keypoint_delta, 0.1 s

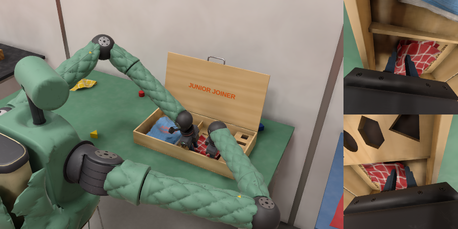R 201 1128 1311, 0 95 32, -48 28 -83, 24. L 111 1130 1363, 28 95 16, 48 -28 83, 24. Base. Camera 1172, 0 56 83, 100 0 0

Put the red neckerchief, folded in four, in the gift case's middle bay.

R500483498492506489491500487 L499482499492508486491502484 B500500500
